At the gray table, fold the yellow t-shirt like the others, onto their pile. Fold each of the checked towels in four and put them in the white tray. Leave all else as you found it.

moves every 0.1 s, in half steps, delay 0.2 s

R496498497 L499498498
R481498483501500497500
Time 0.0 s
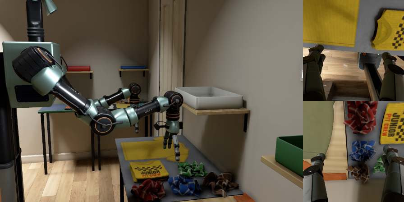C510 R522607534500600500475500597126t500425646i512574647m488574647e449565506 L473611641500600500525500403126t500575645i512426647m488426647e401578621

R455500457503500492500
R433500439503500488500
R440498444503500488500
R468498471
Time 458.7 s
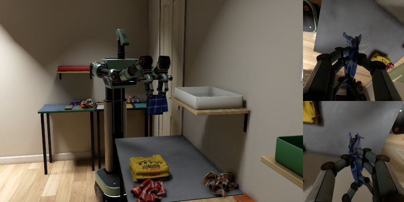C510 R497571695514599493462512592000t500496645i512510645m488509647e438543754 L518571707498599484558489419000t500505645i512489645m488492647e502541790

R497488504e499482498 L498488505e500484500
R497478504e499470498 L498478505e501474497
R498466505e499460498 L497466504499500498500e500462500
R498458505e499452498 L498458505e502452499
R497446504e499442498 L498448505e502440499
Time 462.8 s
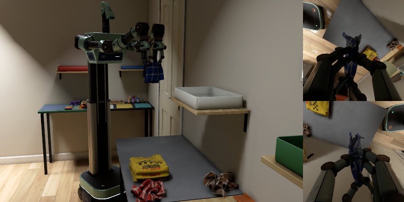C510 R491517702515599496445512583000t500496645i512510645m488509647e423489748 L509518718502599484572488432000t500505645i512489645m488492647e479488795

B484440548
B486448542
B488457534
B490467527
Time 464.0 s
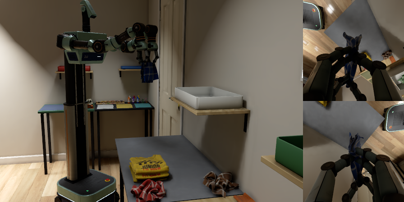C510 R486517709515599499426512566000t500496645i512510645m488509647e406489735 L500518729505599485587488452000t500505645i512489645m488492647e448488795

B502442542
B503437546
B503433550
B504431552
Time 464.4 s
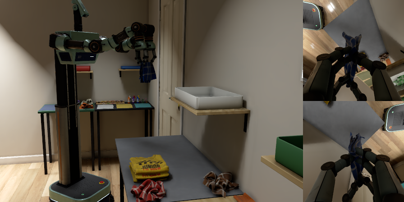C510 R484517704516599501420512558000t500496645i512510645m488509647e404489724 L495518725507599486592488462000t500505645i512489645m488492647e439488788

B504429553
B504429552
B504430551
B504433549
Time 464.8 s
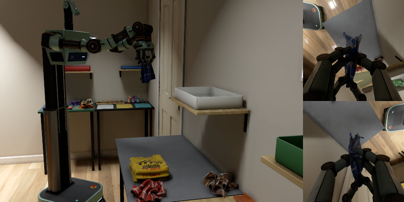C510 R485517701515599504412512545000t500496645i512510645m488509647e402489709 L494518724509599487596488476000t500505645i512489645m488492647e429488777

B503437546
B502445541
B502453535
B502461530
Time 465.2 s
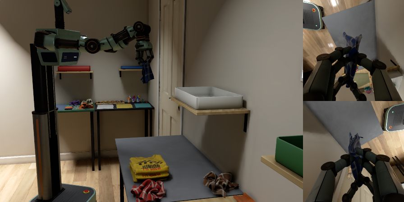C510 R486517696515599506406512533000t500496645i512510645m488509647e403489693 L491518720511599489599488490000t500505645i512489645m488492647e420488764

B501470523
B500479516
B500489507
B500495502
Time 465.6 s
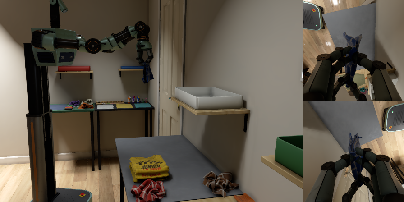C510 R488517695514599507404512525000t500496645i512510645m488509647e405489684 L491518719512599489599488498000t500505645i512489645m488492647e415488756

B501494502
B501486505
B502478507
B503471508
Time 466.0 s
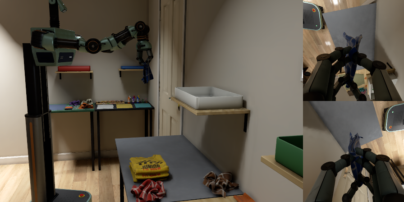C510 R488517695514599507404512524000t500496645i512510645m488509647e405489682 L490518719512599489599488499000t500505645i512489645m488492647e414488754

B504464510
B505457512
B505451515
B506447516
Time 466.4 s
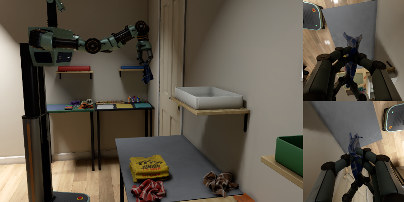C510 R488517686514599507403512522000t500496645i512510645m488509647e406489672 L490518710512599490599488501000t500505645i512489645m488492647e413488745

B506442517
B507439518
B507435520
B508431521
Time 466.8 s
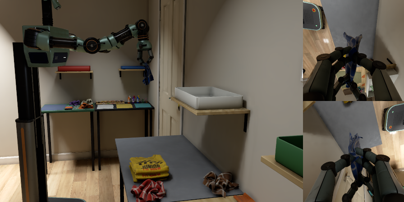C510 R490517672513599508402512517000t500496645i512509645m488509647e409489655 L491518696513599490599488506000t500505645i512489645m488492647e412488727

B508427521
B509427521
B509425522
B509425523
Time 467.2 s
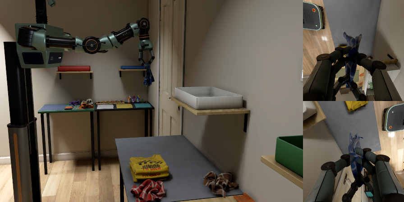C510 R493517653513599509401512511000t500496645i512509645m488509647e413489632 L493518677513599491599488512000t500505645i512489645m488492647e412488705

B509424523
B509425523
B508429521
B508429521
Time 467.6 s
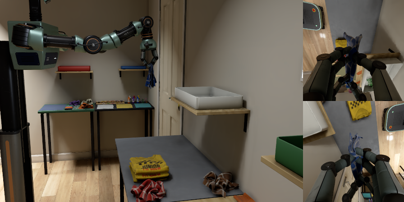C510 R498517633512599510401512504000t500496645i512509645m488509647e419489606 L496518657514599492598488518000t500505645i512489645m488492647e414488679

B507432520
B507435519
B507439518
B507443517
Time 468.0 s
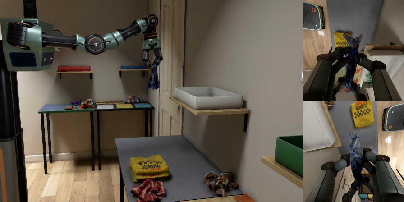C510 R504517614512599511401512499000t500496645i512509645m488509647e427489583 L500518638514599493596488524000t500505645i512489645m488492647e417488656

B506449516
B505455514
B504461512
B503467510
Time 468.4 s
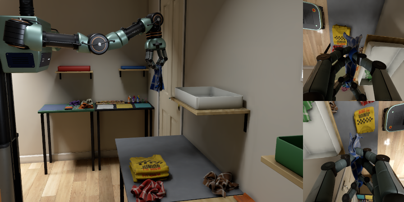C510 R509517600511599511401512494000t500496645i512509645m488509647e434489565 L504518623514599494595488529000t500505645i512489645m488492647e420488636

B502473508
B502480506
B501488503
B501495501
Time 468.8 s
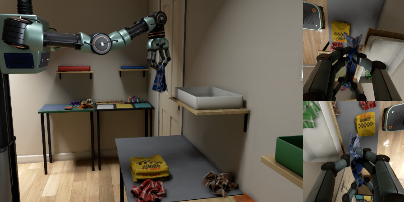C510 R512517592511599512401512491000t500496645i512509645m488509647e438489554 L507518616515599494594488531000t500505645i512489645m488492647e423488625

hold
hold
hold
hold
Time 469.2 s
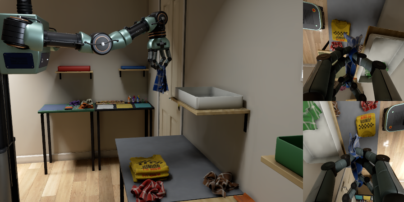C510 R513517591511599512401512491000t500496645i512509645m488509647e439489551 L507518615515599494594488532000t500505645i512489645m488492647e424488622

hold
hold
hold
hold
